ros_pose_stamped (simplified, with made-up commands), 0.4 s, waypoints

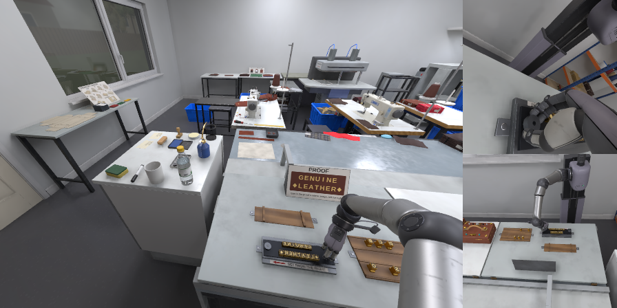R 420 -356 43, 0 0 -100, -71 70 0, 18, tips 13 23 104, 21 53 105, 5 54 105, -9 36 47. Base. Camera 140 -2 673, 82 0 -57, 0 -100 0
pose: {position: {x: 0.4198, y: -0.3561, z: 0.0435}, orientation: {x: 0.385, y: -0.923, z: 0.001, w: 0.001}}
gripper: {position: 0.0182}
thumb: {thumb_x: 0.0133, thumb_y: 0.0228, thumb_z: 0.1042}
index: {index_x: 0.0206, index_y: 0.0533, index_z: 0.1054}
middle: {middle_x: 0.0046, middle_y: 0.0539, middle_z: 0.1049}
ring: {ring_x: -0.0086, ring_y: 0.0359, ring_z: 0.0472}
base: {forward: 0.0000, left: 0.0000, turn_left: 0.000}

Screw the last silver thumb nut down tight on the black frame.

pose: {position: {x: 0.4203, y: -0.3560, z: 0.0416}, orientation: {x: 0.377, y: -0.926, z: 0.001, w: 0.001}}
gripper: {position: 0.0032}
thumb: {thumb_x: 0.0133, thumb_y: 0.0352, thumb_z: 0.1007}
index: {index_x: 0.0197, index_y: 0.0472, index_z: 0.1034}
middle: {middle_x: 0.0046, middle_y: 0.0478, middle_z: 0.1028}
ring: {ring_x: -0.0086, ring_y: 0.0359, ring_z: 0.0471}
base: {forward: 0.0000, left: -0.0002, turn_left: 0.000}
